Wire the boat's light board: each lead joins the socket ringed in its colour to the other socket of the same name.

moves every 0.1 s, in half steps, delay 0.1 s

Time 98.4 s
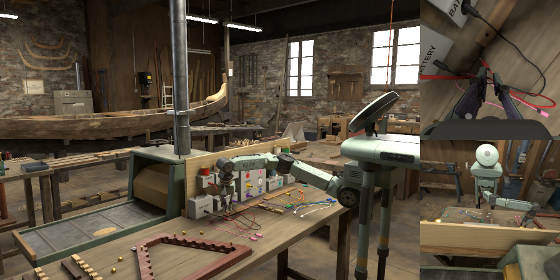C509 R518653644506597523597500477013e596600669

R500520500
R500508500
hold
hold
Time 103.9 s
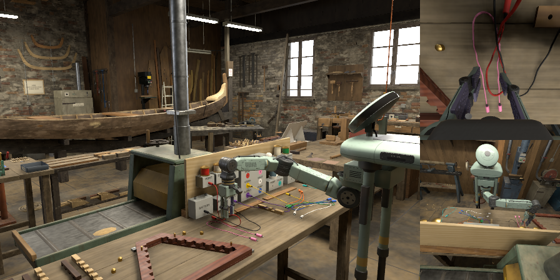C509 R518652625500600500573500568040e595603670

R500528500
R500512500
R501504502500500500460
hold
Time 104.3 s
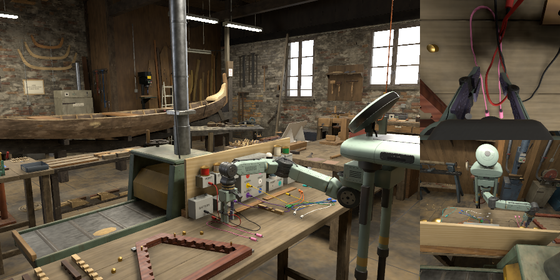C509 R518657625500600500573500568039e595606671

hold
hold
hold
hold
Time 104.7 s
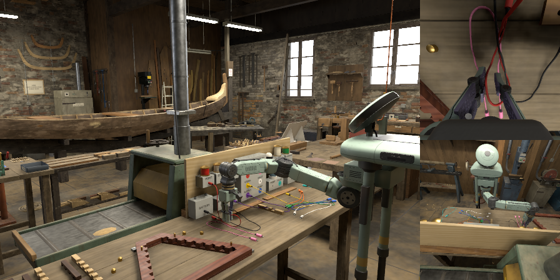C509 R518657625500600500573500568014e595606671

hold
hold
hold
hold
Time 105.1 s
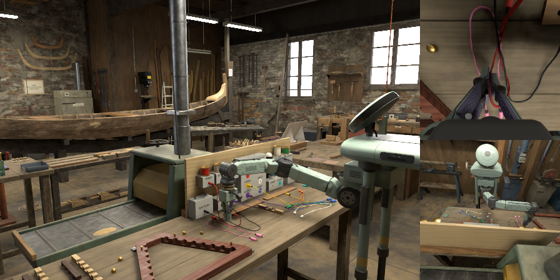C509 R518657625500600500573500568002e595606671

hold
hold
R505498490
R514494480
R527490461
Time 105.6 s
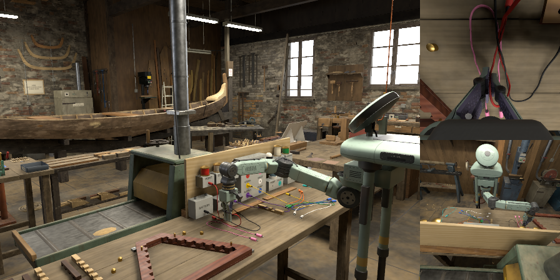C509 R519657623500600500573500568002e595606671

R536488447
R543486436e501484492
R546484434e501478489
R547482435e501480489
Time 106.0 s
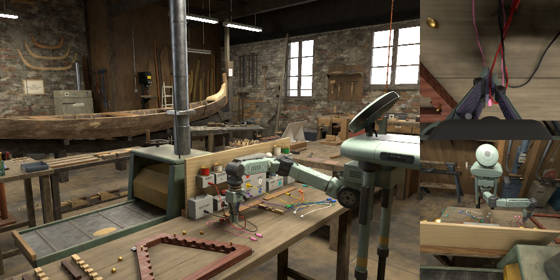C509 R526654613500600500573500568002e595604670

R548480437e501482489
R546470452500500503500e507478496
R543458473500498506500e517472507
R538440504498498510500e526480527
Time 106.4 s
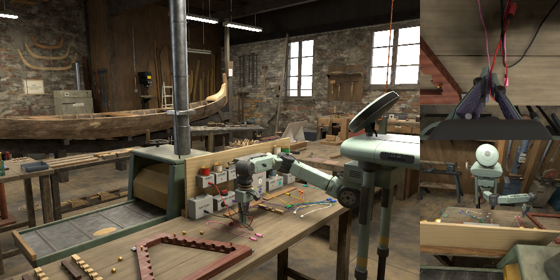C509 R537648601497600501573502569002e597597669

R533426532499500514500e534490542
R529418549500500516500e545482549
R527412556500500516500
R527410559500500516500
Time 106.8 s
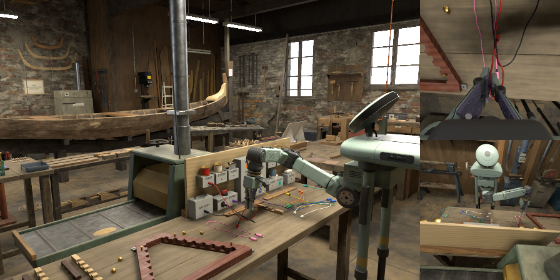C509 R543633608487599500572509569002e603595676

R528414563500500516500
R529428570501500513500
R527444577502500509500e561486543
R524470583e555498542
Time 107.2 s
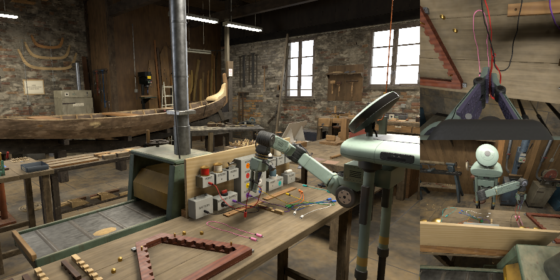C509 R549617622476597500570517569002e616590686

R521492585502502496500e547508539
R518510588503502492500
R515520585505500490500
R515522575505500490500e535510525
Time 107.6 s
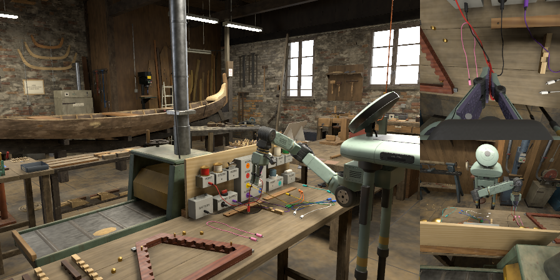C509 R553615640479598501571514569002e626591695

R514520568503502492500e537502521
R510514555502502493500e527502516
R510514545502500493500e519506513
R511518531
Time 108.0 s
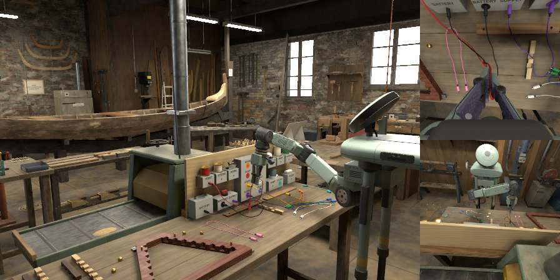C509 R556620654485599503572509569002e634593700

R515522514502500496500
R523534496502500496500
R530546479500500494500
R538558467498500494500
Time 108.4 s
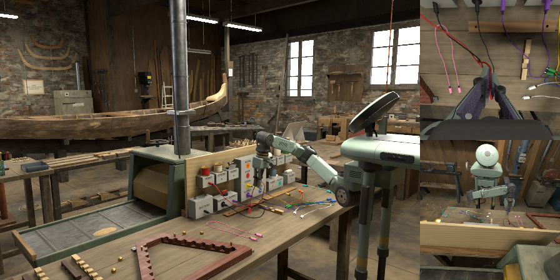C509 R560626655488599504572506569002e636596702

R544564459496500493500
R546568458496500493500
R546568458498500494500e506520510
R546568458498500494500e505518509
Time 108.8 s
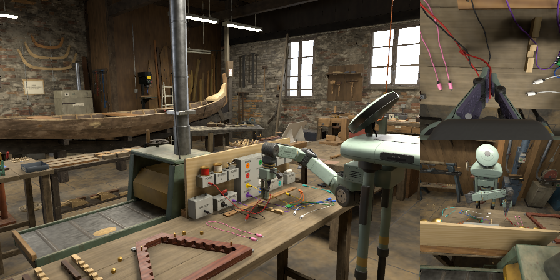C509 R569639647492600503573504569002e637601705

R546568458496500493500e500518506
R546568458496500493500e498522507
R546566458496500493500e493522504
R542558463498500494500e491520502
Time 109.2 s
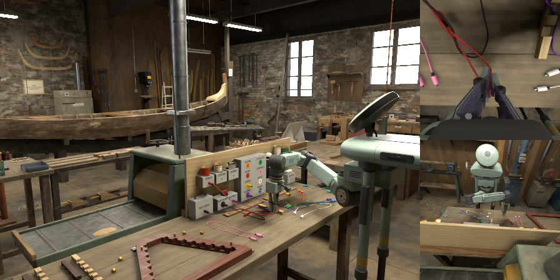C509 R580655637497600501573502569002e637606706

R536550469498500494500e490518501
R526536478499500496500e490516501
R520524483e492510499
R515512490499498496500
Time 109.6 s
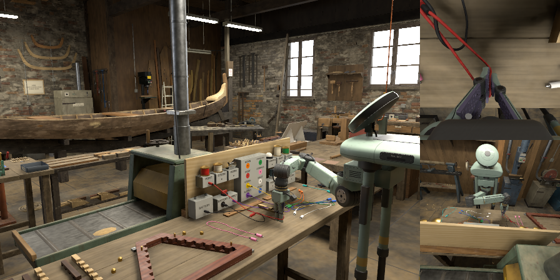C509 R584663632498600501574501568002e635609707

hold
hold
hold
hold
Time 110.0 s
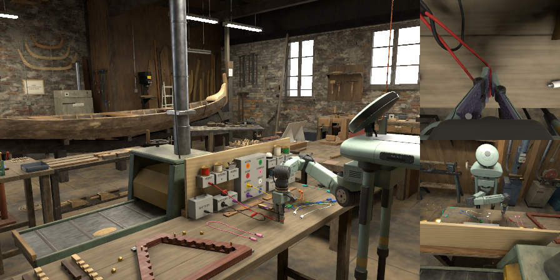C509 R584664632499600500574501568002e635609707

hold
hold
R511502498502486499500
R511500498503474500500
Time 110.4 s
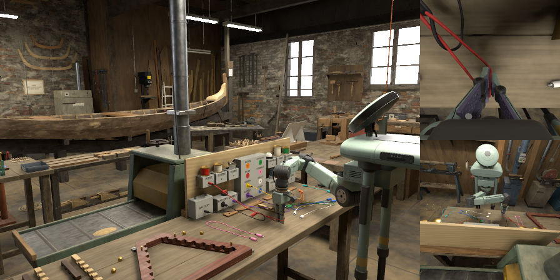C509 R584664632499600500573501568002e635609707

R513498499505456503500
R516498500507442505500
R516498500505436506500
R517496498505434506500e511520509
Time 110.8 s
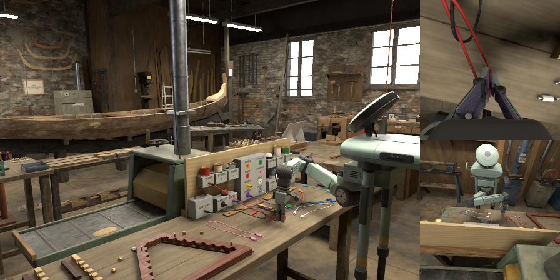C509 R585663632493600503549501587002e635611707

R519498497505446506500e512514508
R516500497503462503500
R516504497502476499500
hold
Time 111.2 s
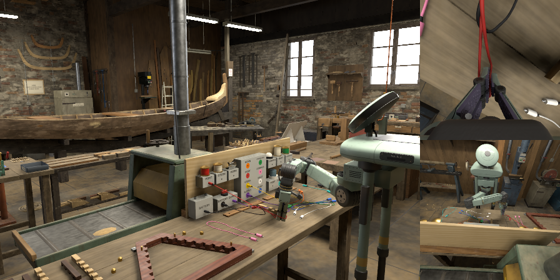C509 R585662633487599502520501598002e638614709

hold
hold
hold
hold
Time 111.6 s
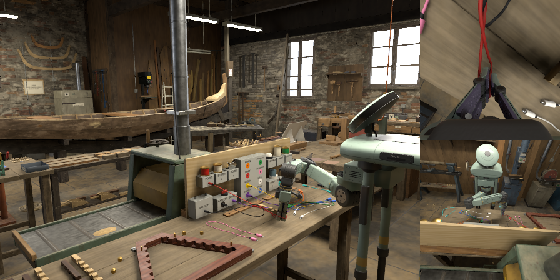C509 R585661633487599502519501598002e638615709

hold
hold
hold
hold
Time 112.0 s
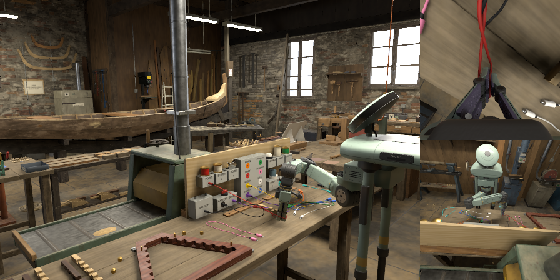C509 R585661633487599502519501598002e638615709

hold
hold
hold
hold
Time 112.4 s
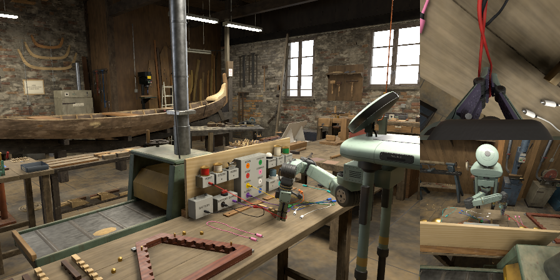C509 R585661633487599502519501598002e638615709

hold
hold
hold
R510506499502498496500
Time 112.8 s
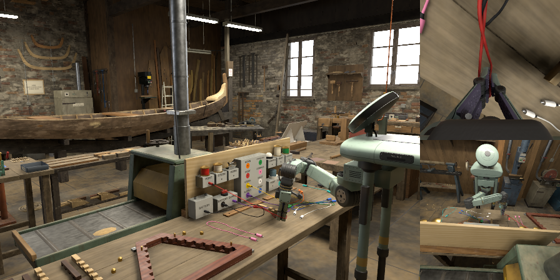C509 R585661633487599502519501598002e638615709

R505508506500502494500
R496512517500508494500
R487514527501512492500
R481514533501516492500
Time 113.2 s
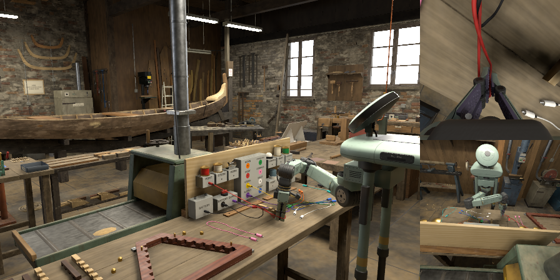C509 R584663635490599502524500597002e638615709

R476510534499518493500
R478506527499516496500
R484504519499510498522
R492502509
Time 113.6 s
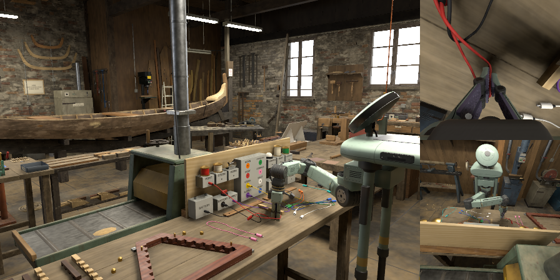C509 R580665641495600502535500594003e639617710

hold
hold
hold
hold
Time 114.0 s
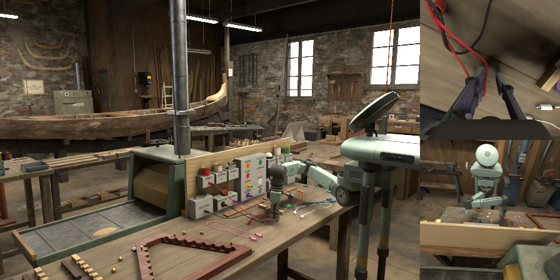C509 R579665642495600502536500593024e639617710

R500498500
R500484500
R500464500e500474494
R500436503500504500500
R501414504503512503521
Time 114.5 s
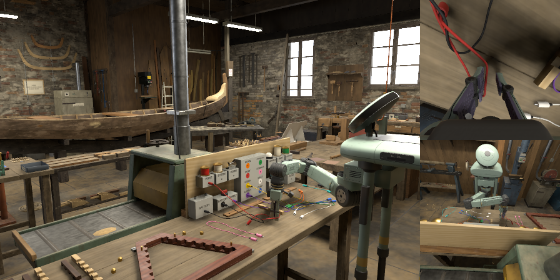C509 R579660642495600502536500593024e640613709

R502414506505530509500
R504424510509548513500
R506442513510558515500
R506456513512558514500e525430481
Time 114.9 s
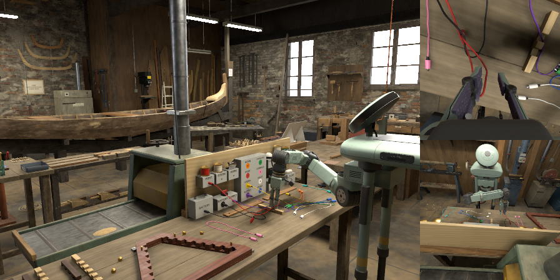C509 R580644643490599507554500584037e642603707

R504472510509544511500
R502482506507528508500
R501492504504514505500
hold
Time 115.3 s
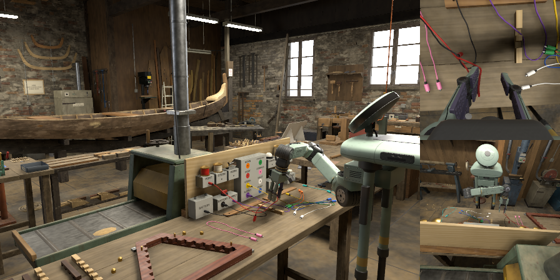C509 R580638646486597518578500562045e646592704

hold
hold
hold
hold
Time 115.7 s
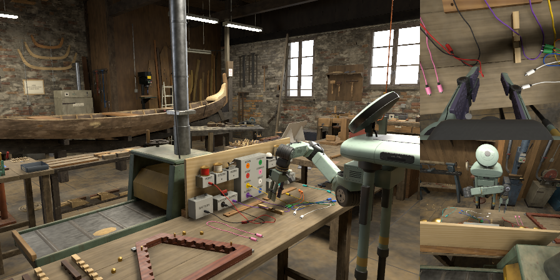C509 R581637646485597519579500561045e646592704

hold
hold
R487502501500494500479
R471504504500488500500
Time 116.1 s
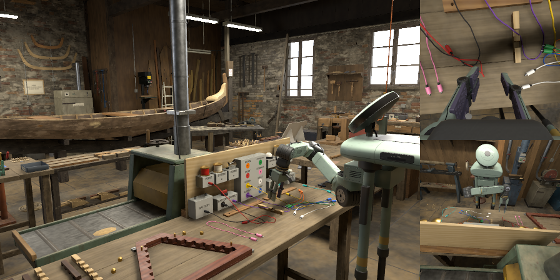C509 R580637646485597519578500562044e645592704

R447508506499476498500
R426510509500466500500
R410512509500460500500
R406514510500458500500
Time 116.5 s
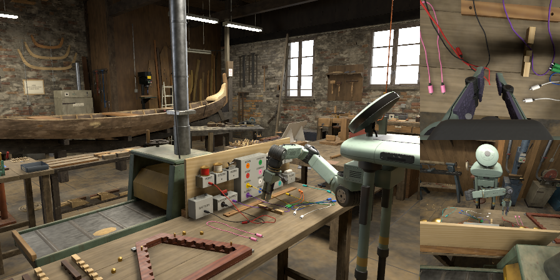C509 R566639647482597514563500578024e637597703

R401514511500456500500e450526488
R403516510501456502500
R412516508501458502500
R423522509501464502500
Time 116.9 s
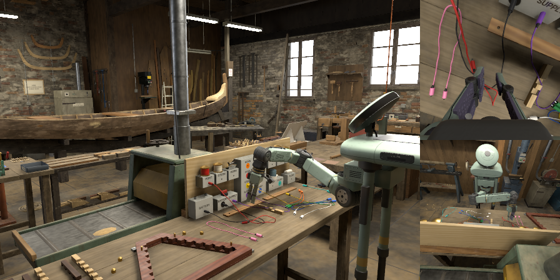C509 R548642649480598509539500592024e629602701

R446536507500474503500
R464552505500484503500
R483564502500492503500e494530505
R494566500e501524507
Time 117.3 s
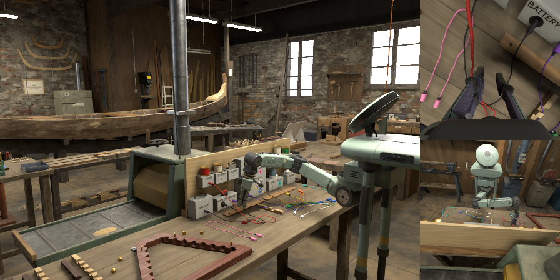C509 R537653650478597505523500597024e622610700

R500552497e500524506
R499534493500500500500e497518503
R496518480
R494506468
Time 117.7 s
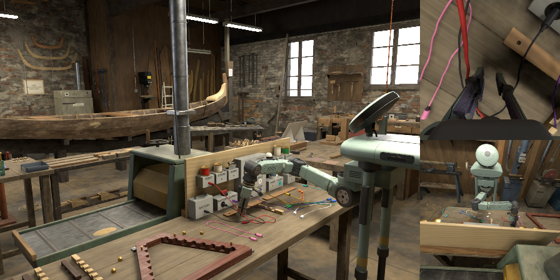C509 R537661649478597505523500597024e622614701

R492500460
R492498460
R492500470
R494500478
